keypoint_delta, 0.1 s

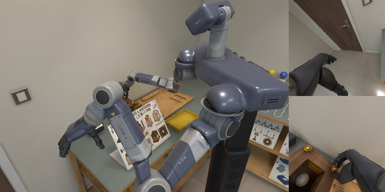R -191 754 1334, 0 100 0, -65 0 76, 15, tips 12 31 124, 25 62 125, 7 59 124, -10 41 57, -22 41 52. L -225 458 467, 0 100 0, 100 0 6, 96, tips 15 12 123, 21 -106 124, 4 -106 125, -13 -107 122, -28 -104 102. Base. Camera 963, -2 49 87, 100 4 0

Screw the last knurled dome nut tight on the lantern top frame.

R498499500491500510511500489t509522492i497488496m500493497r499501499l500500499 L500500500 B500500500
